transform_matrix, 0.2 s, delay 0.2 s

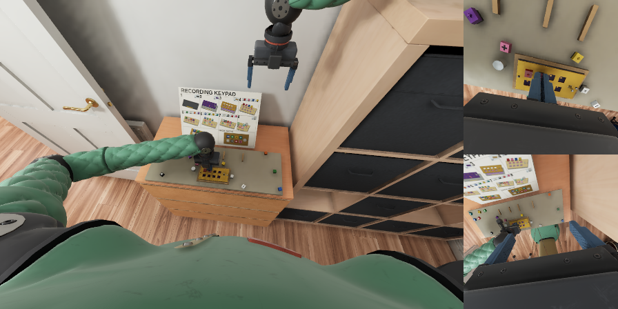R 637 -61 461, 0 0 -100, 0 -100 0, 110. L 525 158 55, 0 0 -100, -1 -100 0, 4. Camera 133 8 804, 54 5 -84, 10 -100 0
right matrix: 1.000 0.000 -0.002 0.637 0.000 -1.000 -0.001 -0.061 -0.002 0.001 -1.000 0.461; gripper: 0.110
left matrix: 1.000 -0.015 -0.002 0.525 -0.015 -1.000 0.003 0.158 -0.002 -0.003 -1.000 0.055; gripper: 0.004

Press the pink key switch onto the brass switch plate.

right matrix: 1.000 0.000 -0.002 0.637 0.000 -1.000 0.000 -0.061 -0.002 0.000 -1.000 0.460
left matrix: 1.000 -0.014 -0.001 0.526 -0.014 -1.000 0.003 0.158 -0.001 -0.003 -1.000 0.050; gripper: 0.000
